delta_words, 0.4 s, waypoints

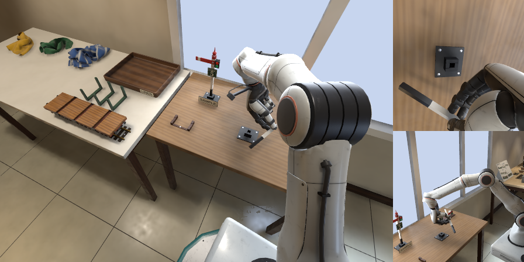R 315 614 492, 62 50 -61, -3 78 62, 6, tips 22 51 176, 34 79 178, 9 79 177, -15 61 79, -31 59 73. Base. Camera 738, 0 80 60, 100 0 0

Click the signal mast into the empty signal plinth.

R left 22 up 24 away 15 tipaway 7 cw 3 tipright 27 close 6t503526490i497487495m499489494r500501500l501500500 B500500500
